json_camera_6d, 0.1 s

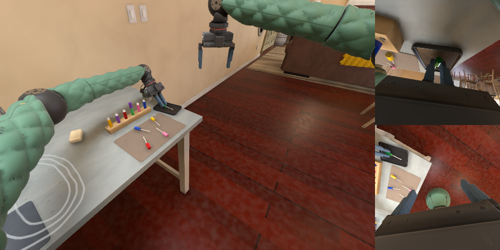R 115 -255 658, 0 79 62, 100 -5 6, 110. L -142 -123 911, 52 84 18, 58 -50 64, 14. Camera 493, 0 -78 -62
{"right": {"position": [0.115, -0.255, 0.658], "rotation": [-0.077, -0.617, 0.783, 0.997, -0.048, 0.060], "gripper": 0.110}, "left": {"position": [-0.142, -0.123, 0.911], "rotation": [-0.626, 0.223, 0.747, 0.583, -0.502, 0.639], "gripper": 0.014}}

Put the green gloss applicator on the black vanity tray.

{"right": {"position": [0.115, -0.255, 0.658], "rotation": [-0.077, -0.618, 0.782, 0.997, -0.049, 0.059], "gripper": 0.110}, "left": {"position": [-0.142, -0.122, 0.913], "rotation": [-0.626, 0.224, 0.747, 0.583, -0.502, 0.639], "gripper": 0.007}}
